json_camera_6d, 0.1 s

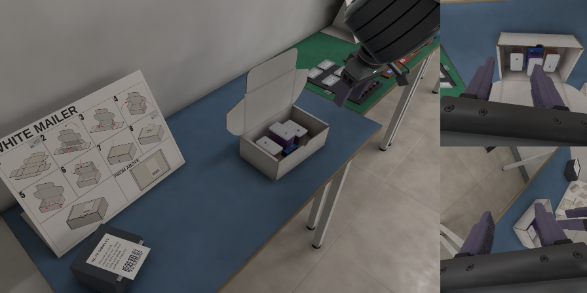R 591 -141 889, -61 78 14, -63 -37 -68, 60. L 330 -129 908, -12 58 80, -84 37 -39, 54. Base. Camera 1563, 0 -73 -68
{"right": {"position": [0.591, -0.141, 0.889], "rotation": [0.485, 0.499, -0.719, -0.631, -0.370, -0.682], "gripper": 0.060}, "left": {"position": [0.330, -0.129, 0.908], "rotation": [0.522, 0.726, -0.447, -0.844, 0.366, -0.392], "gripper": 0.054}, "base": [0.000, 0.000, 0.000]}

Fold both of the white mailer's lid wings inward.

{"right": {"position": [0.577, -0.115, 0.881], "rotation": [0.593, 0.467, -0.656, -0.626, -0.246, -0.740], "gripper": 0.060}, "left": {"position": [0.330, -0.129, 0.908], "rotation": [0.522, 0.727, -0.447, -0.844, 0.365, -0.392], "gripper": 0.054}, "base": [0.000, 0.000, 0.000]}
